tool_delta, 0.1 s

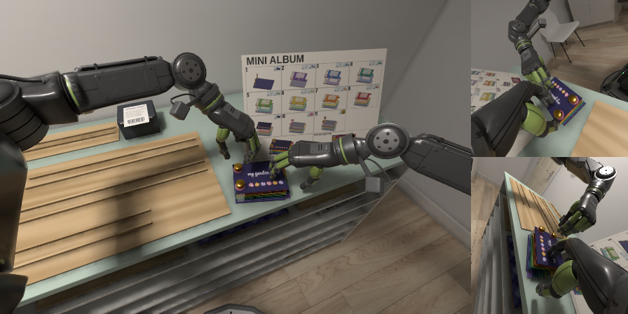R 138 418 328, -25 96 10, -93 -27 27, 67, tips 15 6 124, 23 88 125, 6 88 125, -10 40 66, -21 39 59. L 4 368 362, 0 100 -6, -98 1 17, 34, tips 15 -22 124, 24 -71 125, 6 -71 125, -10 -40 66, -21 -39 59. Base. Head 6 46. Camera 1267, 0 72 70, 100 0 0

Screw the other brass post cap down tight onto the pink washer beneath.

R502491517507502500485t500500500i500500500m499487501r500500500l500500500 L499499501500500500499t500500500i500499500m500500500r500500500l499500499 B500500500
